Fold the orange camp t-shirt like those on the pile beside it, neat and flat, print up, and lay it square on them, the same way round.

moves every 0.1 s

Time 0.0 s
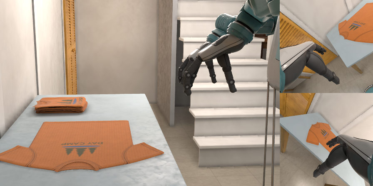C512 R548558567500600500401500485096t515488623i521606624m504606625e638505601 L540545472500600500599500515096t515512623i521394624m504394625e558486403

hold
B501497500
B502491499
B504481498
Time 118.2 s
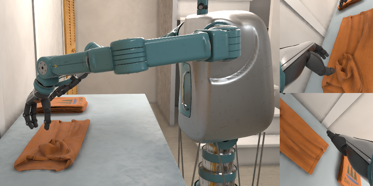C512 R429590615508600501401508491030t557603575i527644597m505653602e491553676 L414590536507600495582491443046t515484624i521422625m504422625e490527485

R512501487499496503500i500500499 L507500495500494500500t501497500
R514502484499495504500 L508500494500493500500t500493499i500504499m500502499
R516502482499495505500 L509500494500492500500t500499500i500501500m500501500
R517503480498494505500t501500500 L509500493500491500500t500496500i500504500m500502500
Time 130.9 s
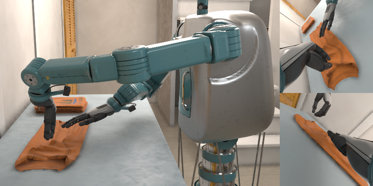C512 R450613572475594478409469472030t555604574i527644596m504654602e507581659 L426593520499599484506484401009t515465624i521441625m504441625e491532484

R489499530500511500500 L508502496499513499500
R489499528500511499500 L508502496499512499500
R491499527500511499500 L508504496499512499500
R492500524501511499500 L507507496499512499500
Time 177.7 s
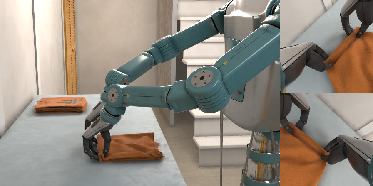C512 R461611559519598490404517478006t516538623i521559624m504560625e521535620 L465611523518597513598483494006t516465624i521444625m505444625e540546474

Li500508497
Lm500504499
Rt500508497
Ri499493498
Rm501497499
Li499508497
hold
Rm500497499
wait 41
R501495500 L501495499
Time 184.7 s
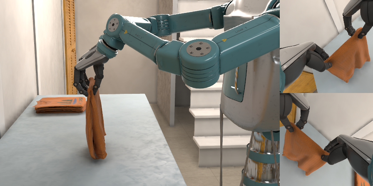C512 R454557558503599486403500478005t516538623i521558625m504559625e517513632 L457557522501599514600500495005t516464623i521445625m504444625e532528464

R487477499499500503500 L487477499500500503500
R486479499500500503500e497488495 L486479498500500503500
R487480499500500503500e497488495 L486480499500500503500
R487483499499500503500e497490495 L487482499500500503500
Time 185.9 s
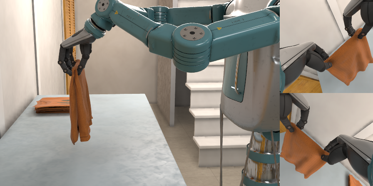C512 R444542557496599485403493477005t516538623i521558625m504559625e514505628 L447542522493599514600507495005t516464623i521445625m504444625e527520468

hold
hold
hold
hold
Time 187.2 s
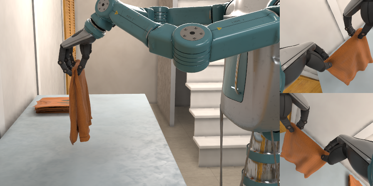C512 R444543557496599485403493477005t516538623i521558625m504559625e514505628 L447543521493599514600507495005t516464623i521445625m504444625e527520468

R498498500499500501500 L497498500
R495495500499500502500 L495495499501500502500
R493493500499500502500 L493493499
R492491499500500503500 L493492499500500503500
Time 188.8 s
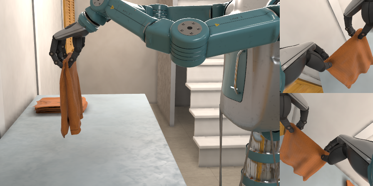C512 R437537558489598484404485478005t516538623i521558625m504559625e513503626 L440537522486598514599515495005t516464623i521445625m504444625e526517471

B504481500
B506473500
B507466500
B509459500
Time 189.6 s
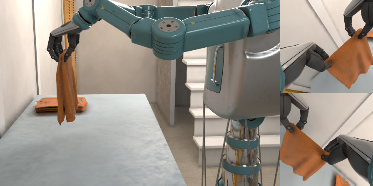C512 R426536593489598484404485477005t516538623i521558625m504559625e503503658 L429537557486598514599515495005t516464623i521445625m504444625e516517503

L499500501 B514436500
B514434500
B515432501
B515431501
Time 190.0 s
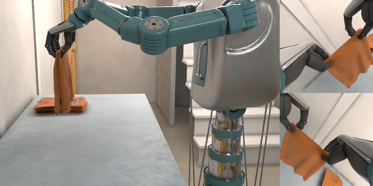C512 R417536621489598484404485477005t516538623i521558625m504559625e494503687 L420537586486598514599515495005t516464623i521445625m504444625e507517532

B515431501
B515432500
B515433500
B515435500
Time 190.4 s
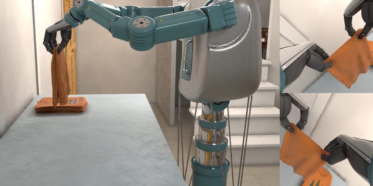C512 R407537651489598483404485477005t516538623i521558625m504559625e485503716 L411537615486598514599515495005t516464623i521445625m504444625e498517561

B514439500
B513443500
B511447501
B510452501
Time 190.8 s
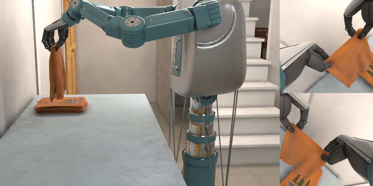C512 R400537674489598483404485477005t516538623i521558625m504559625e476503741 L403537639486598514599514496005t516464623i521445625m504444625e490517586

B509458500
B508464500
B507471500
B505478500
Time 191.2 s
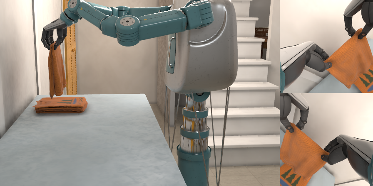C512 R395537689489598483404485477005t516538623i521558625m504559625e471503757 L398537653486598514599514496005t516464623i521445625m504444625e485517602

B503485500
B502492500
hold
hold
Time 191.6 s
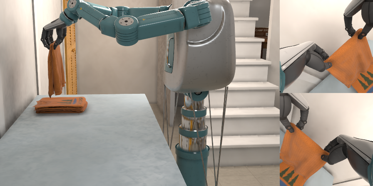C512 R394537692489598483404485477005t516538623i521558625m504559625e470503761 L397537656486598514599515496005t516464623i521445625m504444625e483517606

hold
hold
hold
hold
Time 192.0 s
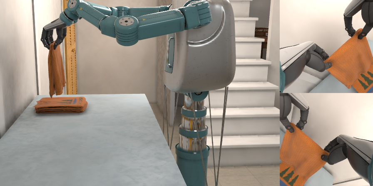C512 R394537692489598483404485477005t516538623i521558625m504559625e470503761 L397537656486598514599515496005t516464623i521445625m504444625e483517606

hold
hold
hold
hold
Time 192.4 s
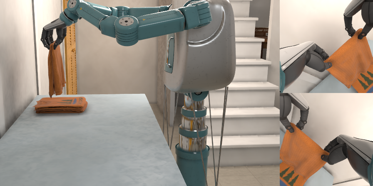C512 R394537692489598483404485477005t516538623i521558625m504559625e470503761 L397537656486598514599515496005t516464623i521445625m504444625e483517606

hold
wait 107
R496500500499500502500 L496500500500500502500
R492500501499500505500 L492500501500500505500
R489500502498500507500 L489501501500500507500
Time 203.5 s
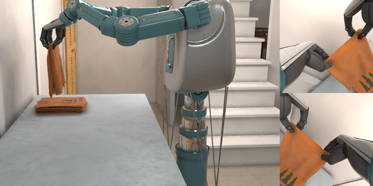C512 R392537692486597483404482477005t516538623i521558625m504559625e470504761 L396537656483598514598518496005t516464623i521445625m504444625e483517606

R487501502498500507500 L488500501501501508500
R486500502498500508500 L486500501501501508500
R485500501498500509500 L485501501501500509500
R484501502498501510500 L484501501500500510500
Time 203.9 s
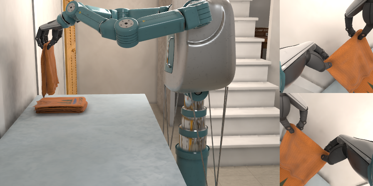C512 R386537692475595480407471478005t516538623i521558625m504559625e470506761 L390537657472595516596529495004t516464623i521445625m504444625e484519607

R483501502498501510500 L484501502500500510500
R483501501497500510500 L483501502501500510500
R483502501497500509500 L483502501501500510500
R484503501498500509500 L484503500500500510500
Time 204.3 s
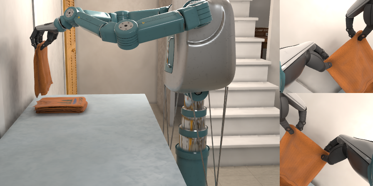C512 R379537693462590477412458480005t516538623i521558625m504559625e470510760 L382537657459590516591542495004t516464623i521445625m504444625e483521609

R485504501498500509500t500508498 L485504500500500510500
R486508501498500509500 L486507501501500509500
R486509501498500509500 L486510500501500508500
R487511501498500508500 L488511500500500508500
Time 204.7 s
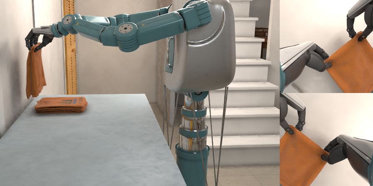C512 R372540693451584475418446481005t516539623i521558625m504559625e471515758 L375540658448584517585553496004t516464623i521445625m504444625e484523613

R488511501498500507500i500492498 L489510500500500508500
R490510500498500506500 L490510500501500506500
R492508500499500505500t500508497 L492508500501500505500
R495505500t500509497m500496499 L496505499
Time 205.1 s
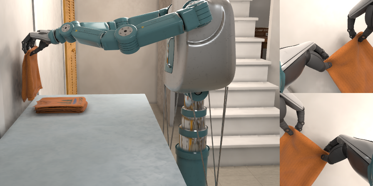C512 R367543693445579473423439482005t516539623i521558625m504559625e471520754 L371544658441579518579561496004t516464623i521445625m504444625e484526617

R499502500 L499502500
hold
Ri499491497
Rm500496498
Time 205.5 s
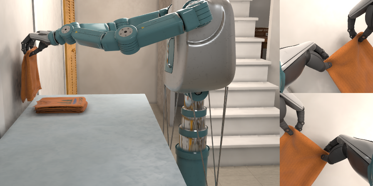C512 R367544693444578473423439482004t516539623i521558625m504558625e471520754 L370544658440578518579561496004t516464623i521445625m504444625e484526617

hold
hold
L501500499
Rt500510497
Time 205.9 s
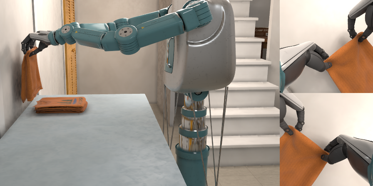C512 R367544693444578473423439482004t516538623i520558625m504558625e471520754 L371544658440578518579561496004t516464623i521445625m504444625e484526617

hold
hold
Ri500491497
hold
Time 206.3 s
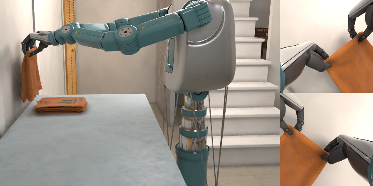C512 R367544693444578473423439482004t516539623i520558626m504558625e471520754 L371544658440578518579561496004t516464623i521445625m504444625e484526617

hold
hold
hold
hold
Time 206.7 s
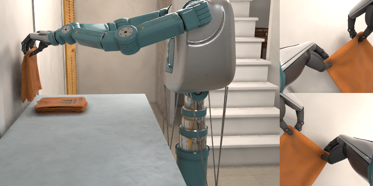C512 R367544693444578473423439482004t516539623i521558626m504558625e471520754 L371544658440578518579561496004t516464623i521445625m504444625e484526617

hold
hold
hold
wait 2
R501503500 L500503500
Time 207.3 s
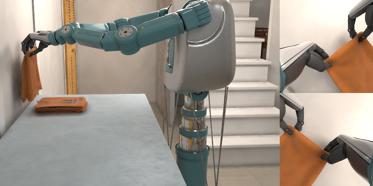C512 R367544693444578473423439482004t516539623i521558626m504558625e471520754 L371544658440578518579561496004t516464623i521445625m504444625e484526617

R501507500 L500507500
R500510500 L501510500
R500511500 L500511500
R500512500 L500511500
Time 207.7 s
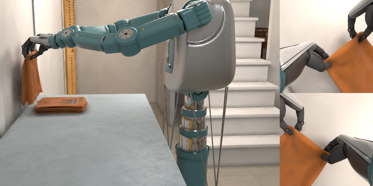C512 R367548693444578473423439482004t516539623i521558626m504558625e472522753 L371548658440578518579561496004t516464623i521445625m504444625e485528617

R500512500 L500512500
R501512500 L501513500
R503513500e502506500 L503512500
R506511501e503507505 L507510501
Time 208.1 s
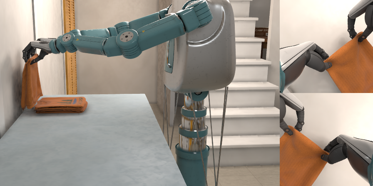C512 R368553693444578473423439482004t516539623i521558626m504558625e473525752 L372553658440578518579561496004t516464623i521445625m504444625e486530619

R510508502e505510510 L511508501
R514506502e506511513 L513507500
R515504502e506510514 L515504501
R516503501e506509514 L516503501
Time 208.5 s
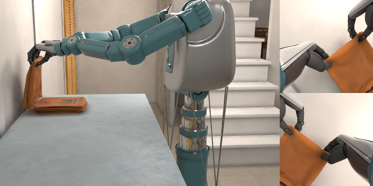C512 R374556694444578473423439482004t516539623i521558626m504558625e475529757 L377556658440578517579561496004t516464623i521445625m504444625e489536615

R516503501e506508514 L516503501e508510487
R515503502e506507512 L514503501
R514504502e506507511 L514504502
R512504502e505507509 L513505502
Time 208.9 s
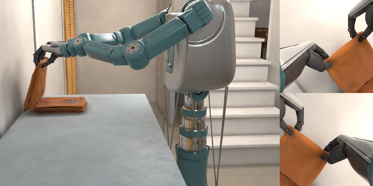C512 R380557695444578473423438482004t516538623i521558626m504558625e478532762 L384557659440578517579562496004t516464623i521445625m504444625e492541610

R511505501e505507508 L512505502
R510505501e505507507 L510505501
R510505502e505506506 L509505501
R509505501e505505505 L508505501
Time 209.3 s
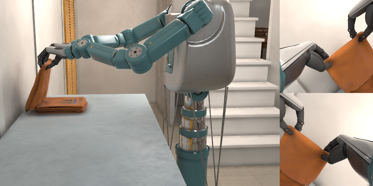C512 R384559695444578473423439482004t516538623i521558626m504558625e480535765 L388560659440578517579561496004t516464623i521445625m504444625e495544608

R507504501e504504504 L507504501
Re502503502
R501501500 L501501500
hold
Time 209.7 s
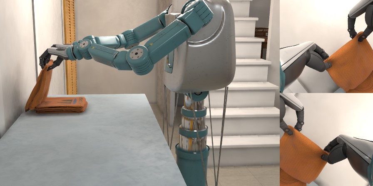C512 R386560695444578473423439482004t516538623i521558626m504558625e481537766 L389561659440578517579561496004t516464623i521445625m504444625e496546608

hold
hold
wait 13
R505503501 L505502501
R510505502500501501500 L511505501
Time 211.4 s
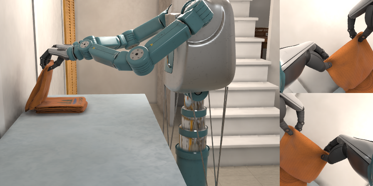C512 R387561695444578473423439482004t516538623i521558626m504558625e481537767 L390561660440578518579561496004t516464623i521445625m504444625e497546607

R514507502 L515507501500500501500
R516509502 L516509501
R517510502 L517511502
R518512502499500501500 L518512502500500501500
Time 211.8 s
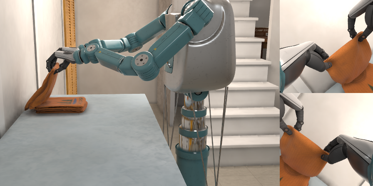C512 R394565696443578473424438483004t516538623i521558626m504558625e485542770 L397565660439577517578562496004t516464623i521445625m504444625e502551606

R519513502e512510509 L519513502
R519514502500499501500 L519514502500500501500
R519514502 L518514502
R519516502500500501500 L518515502500500501500
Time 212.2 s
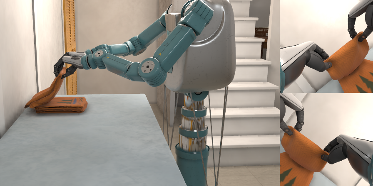C512 R402571697442577472425437482004t516538623i521558626m504558625e491546773 L405571661438577517577563496004t516464623i521445625m504444625e509557605

R517516502 L518515502500500502500
R516515502499500502500 L517516502e515511499
R515514502 L515515502500500501500
R513514502500500501500 L513514502500500501500
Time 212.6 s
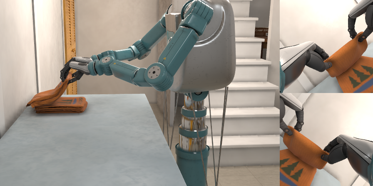C512 R408577698440575472426435483004t516538623i521557626m504558625e497552775 L412577662437575517576565496004t516464623i521445625m504444625e515562604

R511512502 L511512501
R509510501500500501500 L509510501500500501500
R505506500 L505506501
R502503500
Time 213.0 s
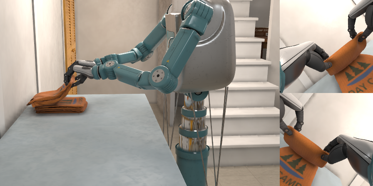C512 R411580698440575472427434483004t516538623i521557626m504558625e501555775 L415581662436575517575566496004t516464623i521445625m504444625e520565605

L500500500
R500500500
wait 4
R503503500 L502503500
R505506501500500501500 L505506500500500501500
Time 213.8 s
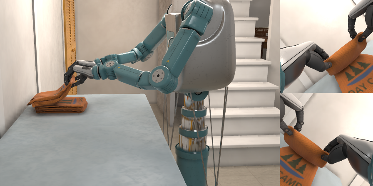C512 R412581698440575472427434483004t516538623i521557626m504558625e501555775 L415581662436575517575566496004t516464623i521445625m504444625e520565605

R507509501499500502500 L507509501500500502500
R508510501e508506500 L508510501
R508512501500500502500e508506500 L508511501500500502500
R509513501500500502500 L509513501500500502500
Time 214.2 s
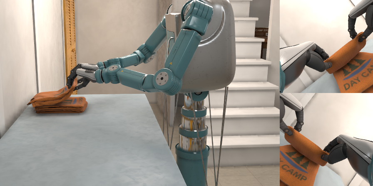C512 R415585698438573471428432483004t516538623i521557626m504558625e504557775 L418585663434573517574568496004t516464623i521445625m504444625e524567607

R510514501499500502500 L510514501500500502500
R510514501 L510514500
R509514501500500501500 L510514501500500502500
R509514501500500502500 L510515501e513505506
